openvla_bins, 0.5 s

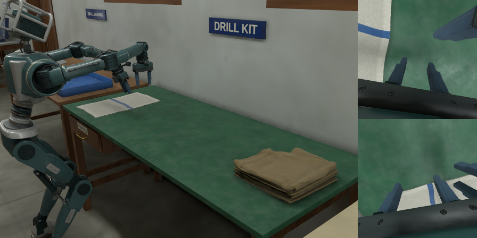R -205 -210 2116, 3 94 34, -82 21 -53, 66. L -295 -162 2091, 35 84 42, 55 17 -81, 42. Base. Camera 1519, -4 -94 -35

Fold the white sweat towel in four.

128 128 128 128 128 128 153 128 128 128 128 128 128 98 128 144 128
